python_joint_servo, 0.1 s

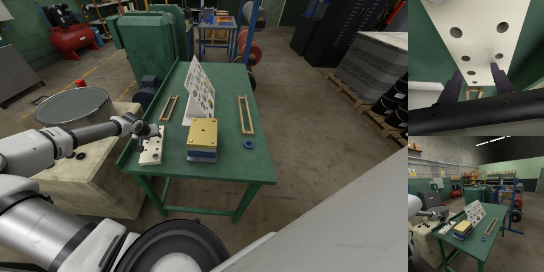R joints -51 110 114 106 91 35 -43, 818 -23 47, 42 -25 -87, 27 95 -14, 52. Torso joints 673. Base. Head -26 47. Camera 242 -35 604, 62 -30 -73, -43 -90 0
arm.servo_j([-0.895, 1.913, 1.989, 1.857, 1.580, 0.610, -0.759])
arm.gripper.move(0.052)
torso.move(0.673)
base.move(0.000, 0.000, 0.000)
head.move(-0.448, 0.818)

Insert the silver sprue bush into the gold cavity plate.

arm.servo_j([-0.896, 1.955, 1.958, 1.899, 1.446, 0.809, -0.652])
torso.move(0.674)
